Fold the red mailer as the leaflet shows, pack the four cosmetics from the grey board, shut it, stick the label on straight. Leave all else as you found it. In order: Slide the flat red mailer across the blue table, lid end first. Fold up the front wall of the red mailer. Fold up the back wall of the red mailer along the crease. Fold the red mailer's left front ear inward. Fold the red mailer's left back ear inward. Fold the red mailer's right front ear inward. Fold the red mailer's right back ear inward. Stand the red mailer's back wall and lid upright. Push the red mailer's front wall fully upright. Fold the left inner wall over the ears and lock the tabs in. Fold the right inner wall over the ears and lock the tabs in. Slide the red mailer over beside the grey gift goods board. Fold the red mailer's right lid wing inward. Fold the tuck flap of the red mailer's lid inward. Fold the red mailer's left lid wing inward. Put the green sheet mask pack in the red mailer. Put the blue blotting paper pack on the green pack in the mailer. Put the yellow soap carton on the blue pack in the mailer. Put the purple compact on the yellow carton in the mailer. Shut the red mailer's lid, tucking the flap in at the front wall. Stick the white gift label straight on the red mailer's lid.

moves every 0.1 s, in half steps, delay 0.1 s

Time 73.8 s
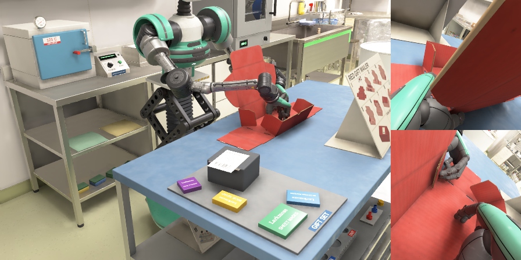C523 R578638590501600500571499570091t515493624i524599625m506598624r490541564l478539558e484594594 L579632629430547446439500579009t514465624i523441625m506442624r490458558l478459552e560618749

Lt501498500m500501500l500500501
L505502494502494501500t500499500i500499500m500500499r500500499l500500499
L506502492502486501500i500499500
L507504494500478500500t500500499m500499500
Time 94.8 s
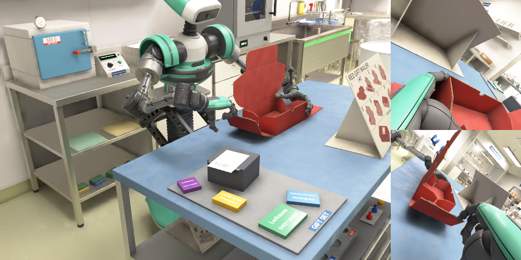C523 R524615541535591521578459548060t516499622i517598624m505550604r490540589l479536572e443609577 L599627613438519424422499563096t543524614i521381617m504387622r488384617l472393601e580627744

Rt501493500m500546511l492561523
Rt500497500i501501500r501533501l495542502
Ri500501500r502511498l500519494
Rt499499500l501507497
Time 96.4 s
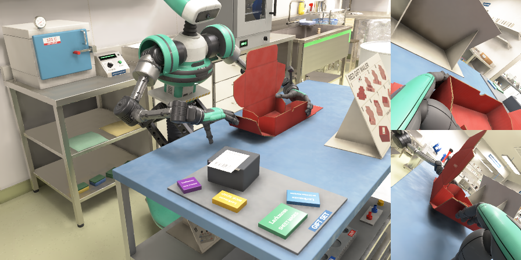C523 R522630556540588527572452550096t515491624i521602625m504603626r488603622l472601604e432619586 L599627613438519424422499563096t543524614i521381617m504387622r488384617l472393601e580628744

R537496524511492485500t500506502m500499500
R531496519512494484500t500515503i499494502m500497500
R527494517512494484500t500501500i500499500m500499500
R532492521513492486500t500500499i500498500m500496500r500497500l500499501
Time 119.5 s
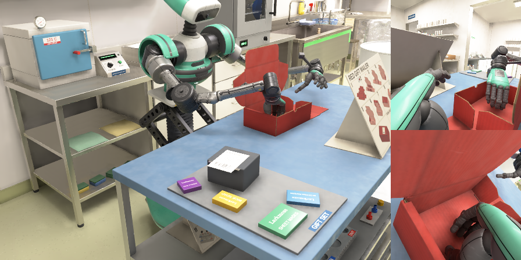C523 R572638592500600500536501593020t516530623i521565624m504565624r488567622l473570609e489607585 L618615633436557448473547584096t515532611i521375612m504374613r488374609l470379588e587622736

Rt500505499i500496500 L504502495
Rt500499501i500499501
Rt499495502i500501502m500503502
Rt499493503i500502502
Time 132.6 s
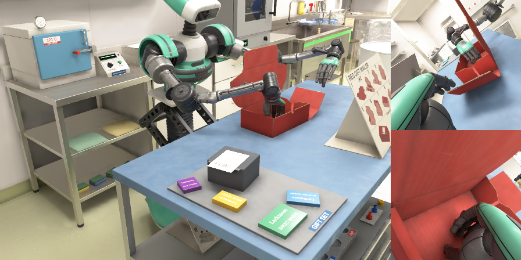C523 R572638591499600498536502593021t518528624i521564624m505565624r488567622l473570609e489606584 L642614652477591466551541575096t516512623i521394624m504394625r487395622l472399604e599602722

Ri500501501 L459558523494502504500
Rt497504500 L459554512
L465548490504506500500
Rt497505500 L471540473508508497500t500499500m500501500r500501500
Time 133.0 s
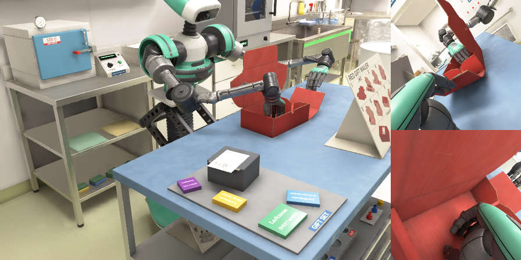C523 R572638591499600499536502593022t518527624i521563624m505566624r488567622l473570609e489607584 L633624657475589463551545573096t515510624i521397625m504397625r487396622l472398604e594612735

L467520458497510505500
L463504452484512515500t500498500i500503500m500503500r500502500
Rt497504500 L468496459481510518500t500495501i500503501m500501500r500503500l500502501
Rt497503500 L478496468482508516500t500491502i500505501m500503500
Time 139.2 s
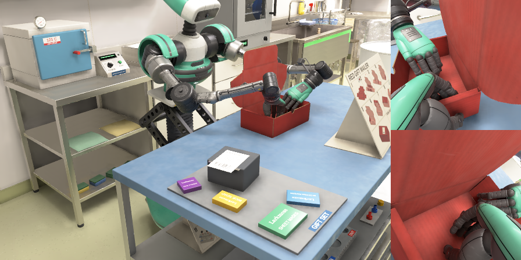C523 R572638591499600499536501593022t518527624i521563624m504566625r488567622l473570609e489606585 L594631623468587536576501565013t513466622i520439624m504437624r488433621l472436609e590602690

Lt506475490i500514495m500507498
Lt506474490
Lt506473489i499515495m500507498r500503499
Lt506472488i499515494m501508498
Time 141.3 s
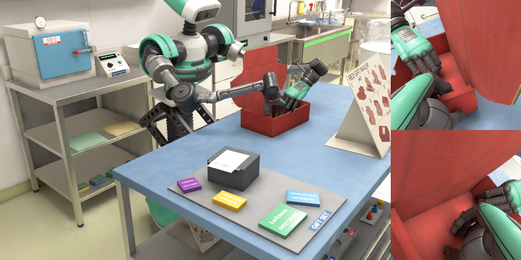C523 R572638591499600499536502593022t518527624i521563624m505566625r488567622l473570609e489606585 L594633624475593527574500567005t514462623i520442624m504441624r488439620l472440609e592606698

L503504495512498512500
Ri500504501 L503504495515496516500
L503506495518496519500m500506498r500502499
L504508495517496516500i500514494
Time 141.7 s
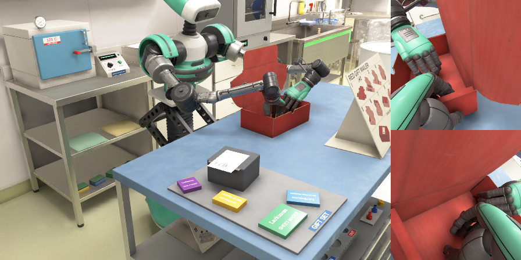C523 R572638591499600499536502593022t518527624i521563624m505566625r488567622l473570609e489606585 L594632624471590532574500567005t512463623i520443624m504442624r488440621l472441609e592605695

Ri500503501 Lt508467483i500512495m500504499r500502500l501500500
hold
Rt497503500
Lm501503499r500502500l500501500
L504516495t508472487i501508497m501501500
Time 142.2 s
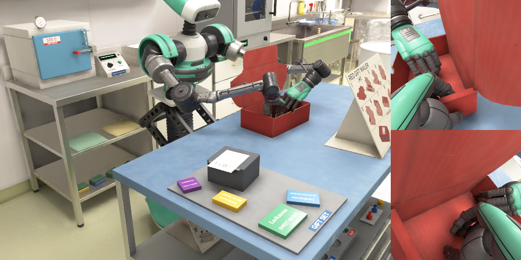C523 R572638591499600498536502593022t518527624i521562624m504565625r488567622l473570609e489606585 L594632624469589534575500567004t511463623i520445623m504444624r488443620l473442609e591604693

L504524495t507476489i501506498m500499500r500501500l501500500
L504532495t507478491i501504498l500499500
L503538497t505481492i500505498m500501499
L505544498t504482493i499504498m500501499
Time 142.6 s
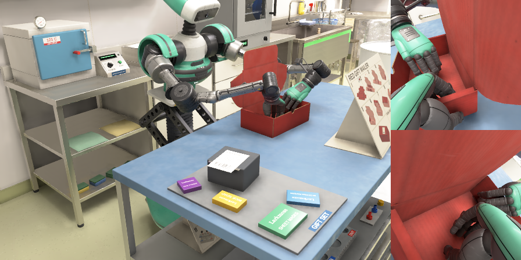C523 R572638591499600498536502593022t517526624i521563624m504565625r488567622l473570609e489606585 L594632624470589533575500566005t513464623i521445623m504443624r488443621l473442609e591604693

L505546498t504483494i499503499
L504544500517494516500
Rt498503500 Lt502484494m500499500
Rt499502500 Lt502484495i500502499
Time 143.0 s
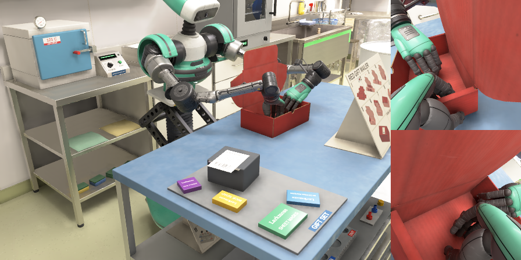C523 R571638592500600498536502593023t517526624i521563624m504566625r488567622l473570609e489606585 L594633624471590533575501566005t515465623i520445623m504444623r488444621l472442609e591604693

hold
Ri500504501 L504542500t502485495
hold
Rt499503500i500503501
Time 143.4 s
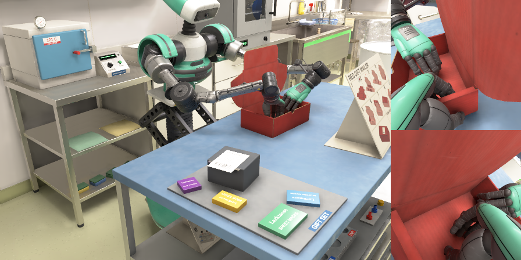C523 R572638592500600498536502593023t517526624i521563624m504565625r488567622l473570609e489607585 L594633624471590533575501566006t515465623i520445623m504443623r488444621l472442609e591604693

hold
Rt499504500
hold
hold
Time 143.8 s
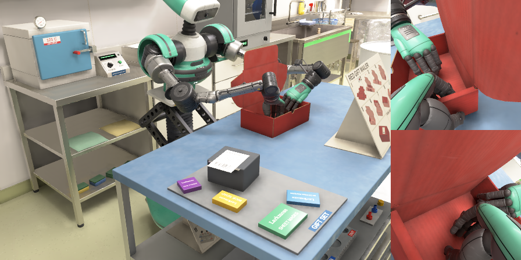C523 R571638592500600498536502593023t517526624i520563624m504566625r488567622l473570609e489607585 L594633624471590533575500566006t515465623i520445623m504443623r488444621l472442609e591604693

hold
Rt499503500
Rt499502500 Lt502484495
R504532495 L505530498t503476491i500507498m500502500r500501500
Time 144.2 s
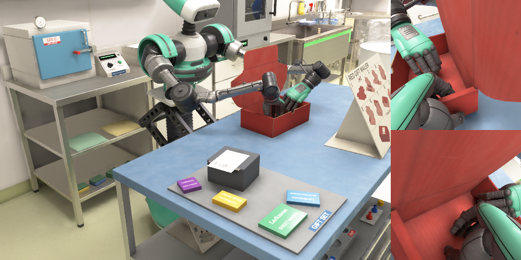C523 R571638592500600498536502593023t517526624i520563624m504566625r488567622l473570609e489607585 L594633624471590533575500566006t515465623i520445623m504443623r488444621l472442609e591604693

R504526495 L506514496t503475489i500507497m500503499
R497524503504498502500i501504501 L496510505515492516500t503474489i500508497m500503499l501501500e502502505
R483524514504496502500 L481510518513490515500r500502500e511514534
R467522529504494502500t499502500 L463510532511488514500t505474489e511528553
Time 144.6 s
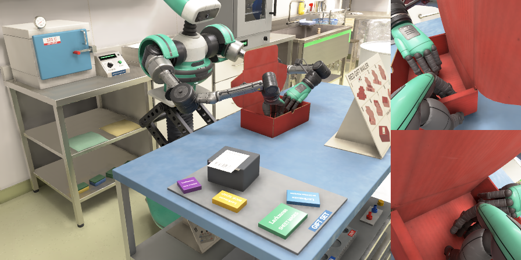C523 R571638592499600498536502593023t516526624i520563624m505566625r488567622l473570609e488607584 L594633624470589534575500566005t513465623i521446623m504444623r488444621l472442609e592604694

R457522542502494501500 L449512545509486513500t506474489e507540567
R452522546504492502500 L442510550509488513500r500503499e502540572
R450522545504492502500 L441510552510490511500i499510496m500503499
R456522539504494502500 L449510545508490510500t506476490
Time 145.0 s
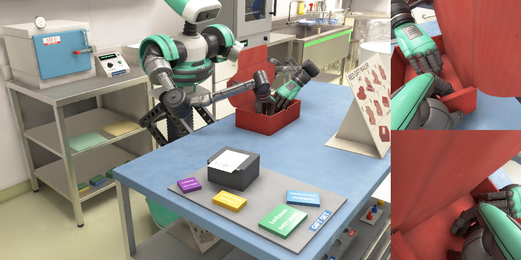C523 R564638599500600498531502595026t509523624i521563624m505565625r488567622l473570609e481611583 L584633632466588533570501571004t513463623i521444624m504443623r487444621l473443609e594610708

R461522533505494504500t506504500 L458510538508492510500t506475490i499513495m500505499r501503499l500501500
R474522523505496504500 L470510526
R486522511
Rt505504500i500503501
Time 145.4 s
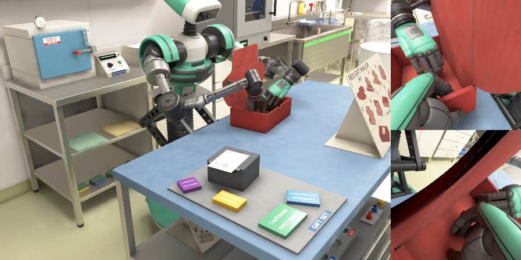C523 R556638606500600498527502596025t511525624i521563624m505566625r488567622l473570609e475614582 L575633640463587532566501575004t514462624i519443624m504443624r488445621l473444609e594614719

Rt504505500i500502501 L499510502
Rt504505500
R501514498503504503500 Lt505479491i501512495r500502499l500501500
R504502495503506503500t503504500 Lt505481492i501511496m501504498
R517500473502498501500t503503500i500502500 Lt505483493r500501500
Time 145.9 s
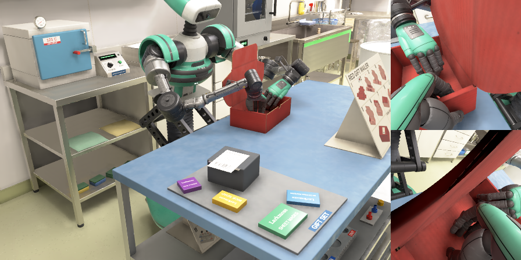C523 R556638606500600499527501596024t512526624i521564625m505566625r488567622l473570609e475614582 L575633640462587532566501575004t514462624i519443624m504443624r488445621l473444609e594614719

R532500444503484499500t501500500i500502500 Lt505483494i500510497m500503499
R530506445502484501500t500497500i500502500m499501500 Lt504484494
R518514466500492500500 Li499509497l500499500
R504516486 Lt504484494
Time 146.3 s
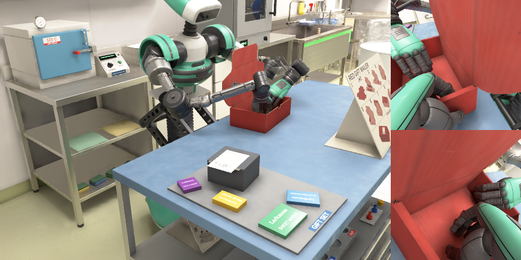C523 R561638597499600500521500598022t515530624i521566625m504567625r488567622l473570609e481611583 L575633640462587532566501575004t514463624i521443625m504443624r488445621l473445609e594614719

R500500500500500500500t499495501 L500500500500500500500t504485494
L501500498
Rt499495501
Rt499498501
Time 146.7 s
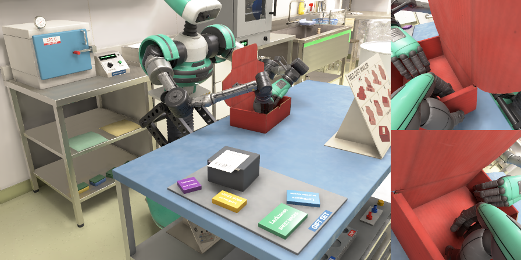C523 R562638596499600501520499598025t515527624i521567625m504567625r488567622l473570609e482610583 L575633639464588531566501575005t515463624i520443625m504444624r488444621l473444609e594614719

hold
L499502502m501502499
R502508505500504500500 L503502512505500504500t504485495
R504512515499508497500 L509502524507500508500
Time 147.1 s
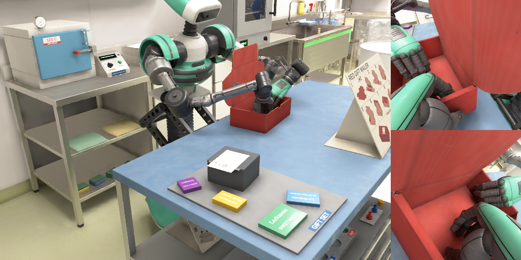C523 R562637596499600500520500598026t515526625i521567625m504567625r488567622l473570609e482610583 L575633640463587531566501575005t515463624i520443625m504444624r488445621l473444609e594614719

R503512526498510499500 L517504534507500508500
R506512536500512500500t500496501 L524504538
R507512538502512501500 L529504538
R506512534502512501500t501494501 L529504533t504484495i500510497m500504499
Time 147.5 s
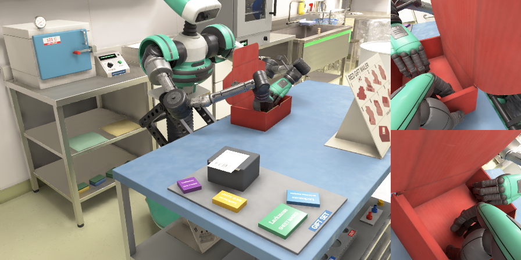C523 R563638601500600499527500596024t514529624i521568625m504567625r488567622l473570609e481612583 L578633645462586533567501574005t515463624i520443625m504443624r488444622l473444609e594614723

R503512521t502494501 L520504523
R500512509t503494501
R499512502t504494501
hold
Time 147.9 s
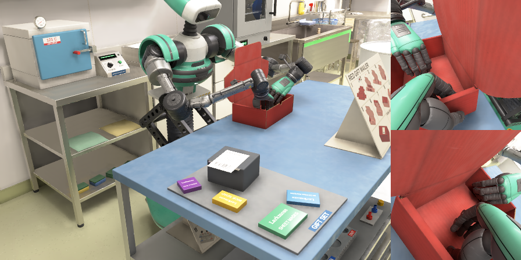C523 R564638606501600500532500595025t513527624i521567625m504567625r488567622l473570609e480614584 L581633649463586534568500573005t514464624i521444625m504444624r488444622l473444609e595613726

Rt505495501
B500495500
B500484500
Rt504496501 B500471500
B501460500
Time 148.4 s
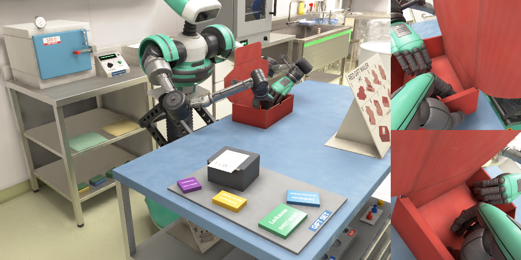C523 R563638605500600499532501595027t515525624i521568625m504567625r488567622l473570609e479614582 L580633649462586534568501574005t515464625i521445625m504445624r488445621l473444609e593613724

Rt504497501 B501451499
Ri500500501 B501444499
B501439500
Rt504498501 B501438500
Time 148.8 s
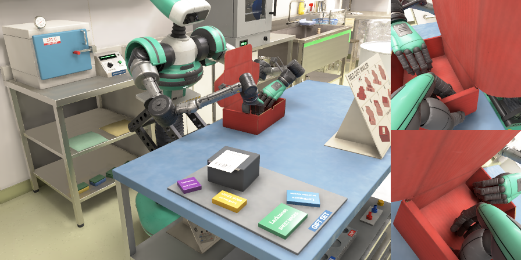C523 R551638592501600499532500595027t515525624i521567625m504567625r488567622l473570609e465614567 L569633636462586533567501574005t515464625i521445625m504445624r488445621l473444609e579613710

B501439500
Rt503500501 B501442500
B501447500
B501456500
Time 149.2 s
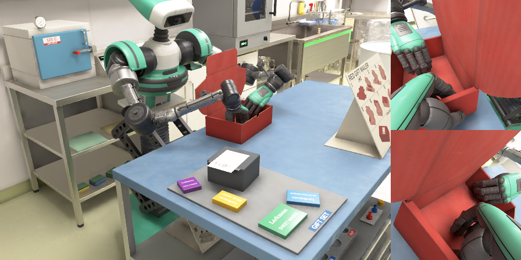C523 R531637570501600500532500595028t515524625i521567626m504567625r488567622l473570609e448614547 L548633614462586533567501575005t515464625i521445625m504445624r488445621l473444609e562613691

Rt503500500i500500499 B500466500
B500477500
B500489500
hold
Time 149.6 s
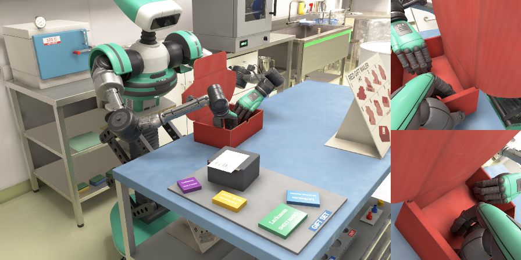C523 R520638558501600499532500595026t514526625i521567625m504567625r488567622l473570609e437614536 L538633602462586533567501575005t515465625i521445625m504445624r488445621l473444609e551613679

Rt505500500
hold
hold
R496502494500502500500t504503500 L502500490500502500500
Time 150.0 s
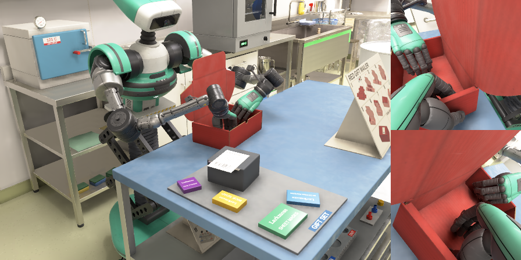C523 R520638558500600499532501595029t515523625i521567625m504567625r488567622l473570609e437614535 L538633602462586533567501574005t515464625i521444625m504444624r488445621l473444609e551613678

R495504491500504500500t504503500 L505500485500504500500
R492504490502506501500 L507500479503506503500
R487504490502506501500t500502500 L507500479503506503500t502483494i500509496m500502499r500501500
R487504490500506500500t499501500 L506500478501504503500
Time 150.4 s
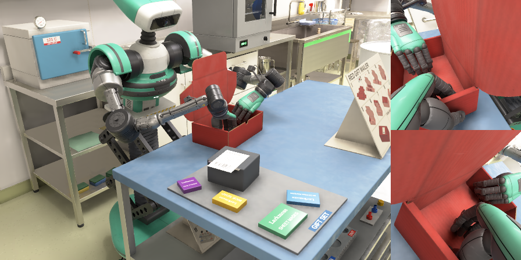C523 R519638556500600499534501594026t518526625i521567625m504567625r488567622l473570609e435614535 L539633599463587534569501572005t516464625i521444625m504444624r488445621l473444609e551613675

R491506491500506500500 L505502480501504503500
R495504496i500500501
Rt500501500
hold
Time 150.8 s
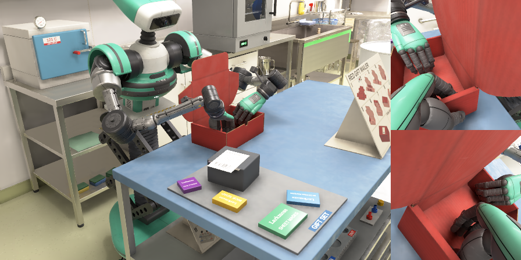C523 R517638554500600498538501593025t515527625i521567625m504567625r488567622l473570609e433614534 L540633596465587535572501570005t516464625i521444625m504444624r488445622l473444609e551612670

R498506499t499500500i501501500
R498504499502498501500t499499500i501502500
R503500497502492501500
R513496495502486501500
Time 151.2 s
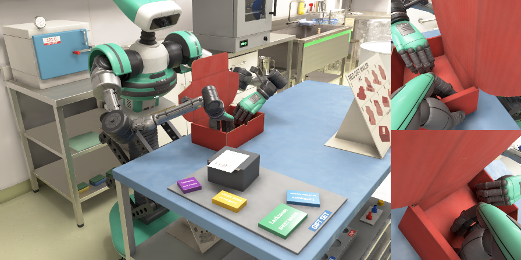C523 R517638554500600499536500593024t515528624i521567625m504567625r488567622l473570609e433614534 L540633596465587535572501570005t516464625i521444625m504444624r488445622l473444609e551612670

R524496496502486501500t500498500i500501500
R528502497500492500500t500499500i499500500 Lt501483494
R518512499
R506518501
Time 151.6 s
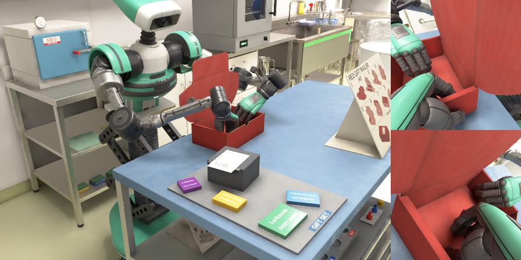C523 R522638554500600500529500596027t516526624i521568626m504567625r488567622l473570609e439612535 L540633596464587535571501570005t515464625i522444625m504444624r488445622l473444609e551612670

R497518503t498501500
R494518504
Rt498502500i501500500
R497518503
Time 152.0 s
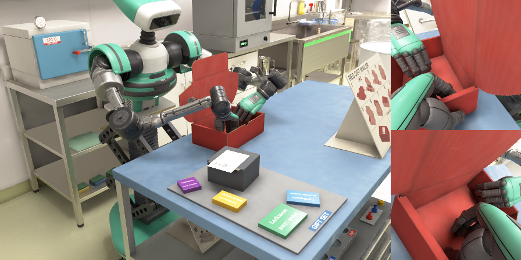C523 R521638554500600499529501596027t515525624i520567625m504567625r488567622l473570609e439612536 L540633596464587535571501570005t515463625i521444625m504444624r488445622l473444609e551612670

Rt499503500
hold
Rt500504500
Ri500501500 B497493500
B494484500
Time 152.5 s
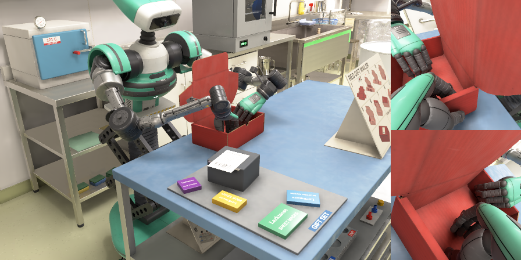C523 R521638554500600499529501596027t514525625i521567625m504567625r488567622l473570609e439612536 L540633596464587535571501570005t515463625i521444625m504444624r488445622l473444609e551613670

B492478500
Rt503503500i500501501 Lr500502499 B493482499
Rt505503500 B496490499
Rt506502500 B499490499
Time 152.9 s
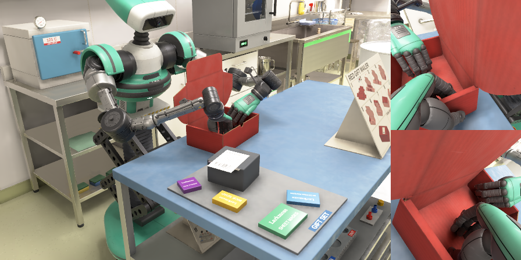C523 R515638551500600499529501596026t510527624i521567625m504567625r488567622l473570609e432612532 L534633593464587535571501570005t516464625i521444625m504444624r488445622l473444609e544613667

Rt507502500 B501481500
Rt507502500 B500468500
Rt505501500 Lt499483493i499510496r500500501 B499456500
B499446499
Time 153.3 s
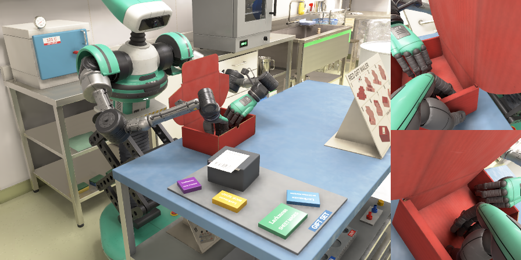C523 R510638547500600499529501596024t515528624i521567625m504567625r488567622l473570609e426612527 L528633589464587535571502570005t516464625i522444625m504445624r488446621l473444609e538612662

Rt504500500 B499441500
Rt504499500i501501500 L499500493i499509496r500503499 B499440500
B498441500
B499444500
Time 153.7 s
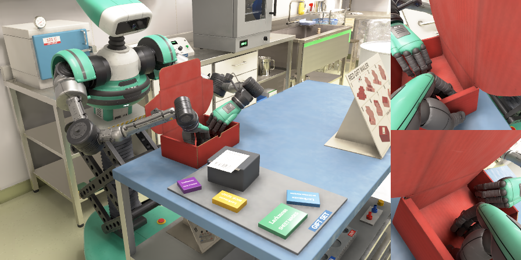C523 R492638528501600500529500596024t516528624i521567625m504567625r488567622l473570609e409612509 L510633569464587535571501570005t515465624i521445625m504445624r487446622l473444609e521613644

Rt503498501 B499449500
Rt502498501i500501501 Lr500501500 B499457500
Rt502497501 B499467500
B500479500
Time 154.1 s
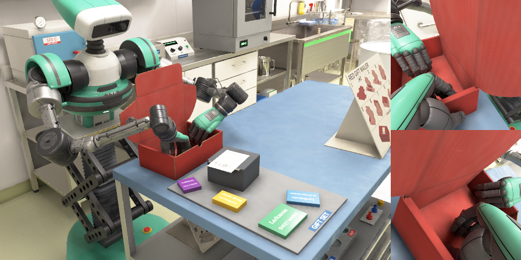C523 R476638511501600500529500596024t516528624i522568625m504567625r488567622l473570609e393612493 L494633553465586536571500570005t515465624i521445624m504445624r487447622l473444609e506613628

Rt501496501
Ri499502500
hold
Rt500497501
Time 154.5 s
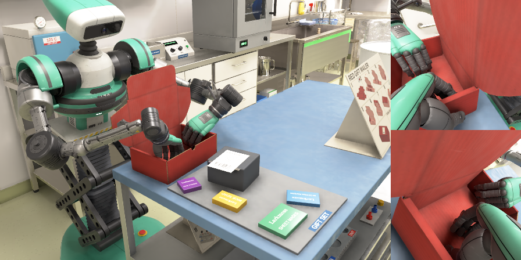C523 R472638508500600500529500596025t517527624i522566625m504567625r488567622l473570609e390612489 L490633549464586535571501570005t515464624i521444624m504445624r487446622l473444609e502613624

hold
Rt499498501i500502501
Ri500502501
Rt498497501
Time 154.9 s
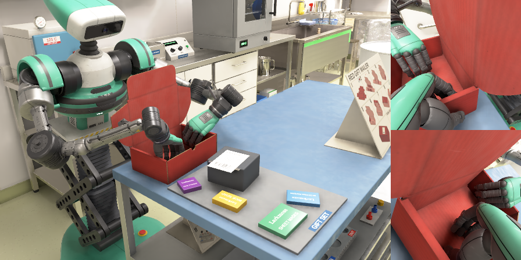C523 R472638508500600499529501596026t517526624i521567625m504567625r488567622l473570609e390612489 L490633549464587535572501570005t515464624i521444625m504444624r487446622l473444609e502613624

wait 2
R503506499500500500500t497498501 L503494499500494500500t500491497i499505498m500501499r500501500
R501510498i501503501 L504486500498488499500t501500500i500501500m500501500r500501500
L505478498498484499500t500501500i500499500m500499500r500499500l500499500
Rt497498500 L508474497495486497500t501501500i501498500m500498500r500499499l500498500
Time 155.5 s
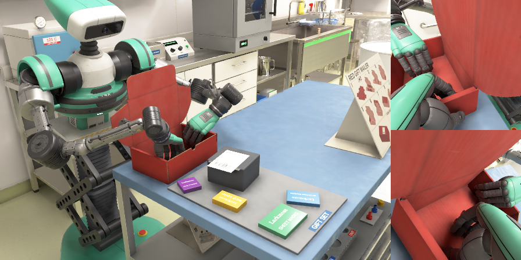C523 R472637508500600499529501596026t516526625i521567626m504567625r488567622l473570609e390612489 L491632549464587533569501572006t515465624i521444625m504444624r487445623l473444609e502612625

L516460490486490487500t500501500i500497500m500497500r500498499l500497500
Rt497497500i500502500 L528444482478494477500t500499500i500500499m500500499r500501499l500499500
L541430479465496466500t500505500i500495500m500495500r500495499l500494500
Rt496498500 L546426486454494461500t500509500i500490501m500490501r500487499l500488500
